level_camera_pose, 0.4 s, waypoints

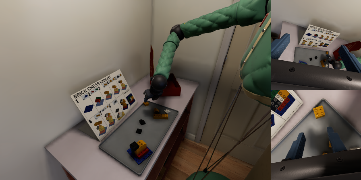R 75 512 748, -21 86 47, 92 1 39, 49. L -232 -35 276, -33 64 70, 61 -42 67, 110. Camera 1437, -2 50 87, 100 4 0
R519628437479586547592501539049 L442491319467564570561458567110

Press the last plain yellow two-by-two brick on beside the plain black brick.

R519639448473582550588500548049
